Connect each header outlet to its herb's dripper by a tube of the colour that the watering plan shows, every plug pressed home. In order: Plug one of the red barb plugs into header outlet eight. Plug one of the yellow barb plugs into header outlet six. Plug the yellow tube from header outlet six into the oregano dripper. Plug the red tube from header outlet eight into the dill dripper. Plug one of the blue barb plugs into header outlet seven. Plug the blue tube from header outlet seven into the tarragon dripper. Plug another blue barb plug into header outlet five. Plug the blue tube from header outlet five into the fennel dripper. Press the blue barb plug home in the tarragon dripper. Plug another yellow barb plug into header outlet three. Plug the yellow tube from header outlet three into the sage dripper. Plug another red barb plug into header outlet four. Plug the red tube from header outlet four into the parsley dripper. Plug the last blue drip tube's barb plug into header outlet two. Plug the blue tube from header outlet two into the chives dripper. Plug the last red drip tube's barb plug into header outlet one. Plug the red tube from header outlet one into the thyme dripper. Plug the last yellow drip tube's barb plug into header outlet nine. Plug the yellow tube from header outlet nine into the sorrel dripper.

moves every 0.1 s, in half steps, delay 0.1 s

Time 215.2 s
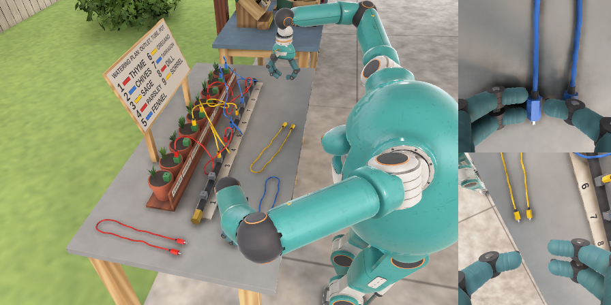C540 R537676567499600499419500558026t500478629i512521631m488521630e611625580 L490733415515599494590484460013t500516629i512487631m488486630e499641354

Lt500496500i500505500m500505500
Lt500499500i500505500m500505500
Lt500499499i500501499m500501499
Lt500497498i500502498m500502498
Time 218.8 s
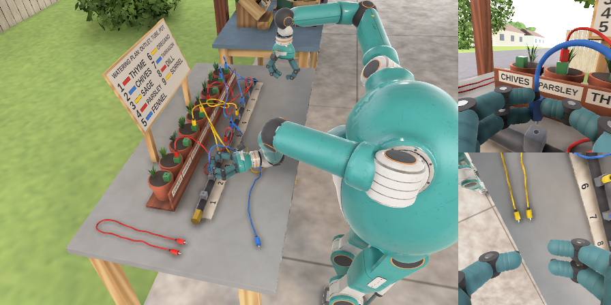C540 R537676567499600499419500558026t500478629i512521631m488521630e612625580 L462711482401499485485500599006t500514630i512492631m488490630e518652446

Lt500481485i500513492m500515491
hold
hold
L500504500497500500500
L500506500494500500500
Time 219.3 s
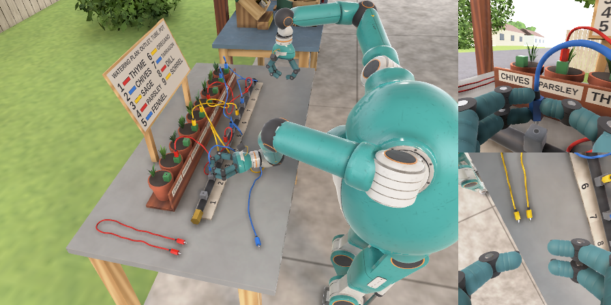C540 R537676567499600499419500558026t500478629i512521631m488521630e611625580 L462711482401500485485500599006t500514630i512492631m488490630e518652446

L500508500493500498500
L501506501494500500500
L501510501497500500500
L500514500
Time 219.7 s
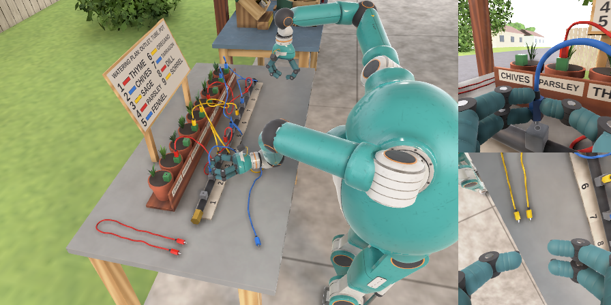C540 R537676567499600499419500558026t500478629i512521631m488521630e611625580 L462713482401499485485504599006t500514630i512492631m488490630e518654446

L500520500
L500522500
L501528499
L501532499
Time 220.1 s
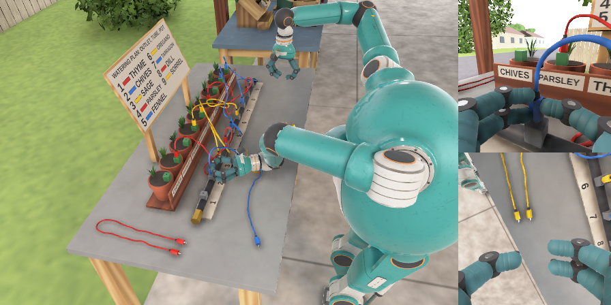C540 R537676567499600499419500558026t500478629i512521631m488521630e611625580 L462716482401498485485504599006t500514630i512492631m488490630e520658446

L501528499
Lt500482486i500514490m500516491
L501518499
L503508497
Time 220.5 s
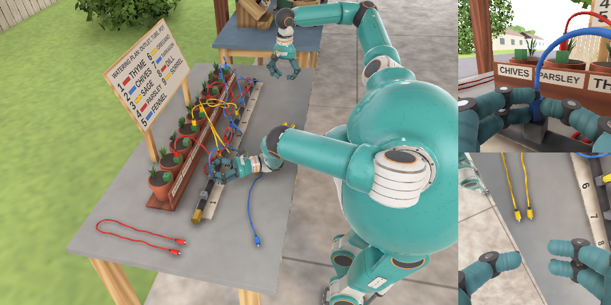C540 R538676567499600499419500558026t500478629i512521631m488521630e611625580 L462717482401497485485504599006t500514630i512492631m488490630e520658446

L503506497
hold
hold
hold
